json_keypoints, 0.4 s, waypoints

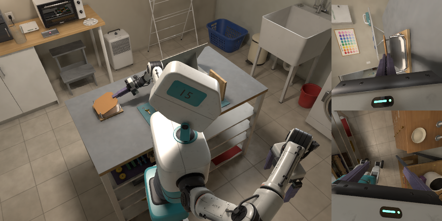R 360 -254 1239, 0 0 -100, 0 -100 0, 128. L -252 702 950, -93 -19 -31, 29 11 -95, 3. Base. Camera -109 -649 2132, 11 69 -72, 98 -19 -4
{"right": {"points": [359.5, -253.9, 1358.6, 359.7, -179.8, 1238.6, 359.5, -327.8, 1238.6]}, "left": {"points": [-140.2, 724.8, 987.2, -248.8, 703.1, 939.6, -255.5, 700.6, 961.4]}, "base": [0.0, 0.0, 0.000]}

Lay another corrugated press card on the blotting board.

{"right": {"points": [359.7, -254.3, 1358.6, 359.9, -180.3, 1238.7, 359.7, -328.3, 1238.6]}, "left": {"points": [-142.3, 725.6, 975.4, -245.0, 705.7, 908.6, -263.3, 698.8, 968.4]}, "base": [0.0, 0.0, -0.001]}
